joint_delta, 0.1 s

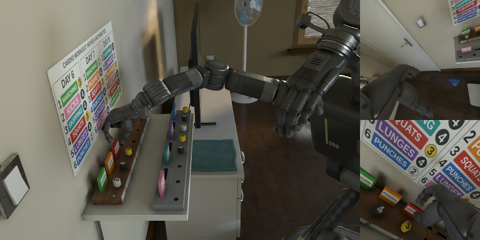R joints 128 48 -106 70 -122 68 -118, 726 -442 947, 21 -17 -96, 80 -54 27, 22, tips 15 28 124, 24 66 125, 6 66 126, -10 40 63, -21 38 58. L joints 155 27 -88 79 100 -100 53, 509 112 1179, 0 0 -100, -100 0 0, 96, tips 15 12 123, 21 -106 124, 4 -106 125, -13 -107 122, -28 -104 102. Torso joints 125. Base. Camera 1011 503 1501, -44 -77 -46, -85 52 -7

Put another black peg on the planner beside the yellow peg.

R537546511610503544517509t500495500i500504500m500504500r500500502l500500501 B500500500
